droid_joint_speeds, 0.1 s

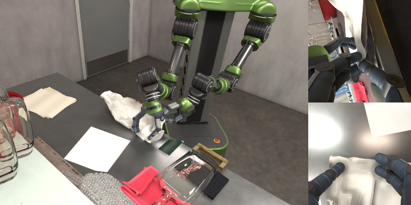R joints 29 34 99 33 -102 103, 641 -489 781, 30 -32 -90, -60 -80 8, 48, tips 0 -33 146, 12 32 146, -12 32 146. L joints -46 45 71 5 -84 -34, 581 -398 809, 28 -90 -35, 13 39 -91, 0, tips 0 4 146, 12 -5 148, -12 -5 148. Torso joints 335. Camera 1350 -570 1403, -83 13 -55, 11 99 7

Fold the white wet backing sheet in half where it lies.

[0.00, 0.00, 0.00, 0.00, 0.00, 0.00, 0.61, 0.000, 0.000, 0.000, 0.000, 0.000, 0.000, 0.000, 0.000, 0.000, 0.04, 0.02, -0.13, 0.10, 0.27, 0.00, 1.00, 0.000, 0.000, 0.000, 0.000, 0.000, 0.000, 0.000, 0.000, 0.000, 0.000]
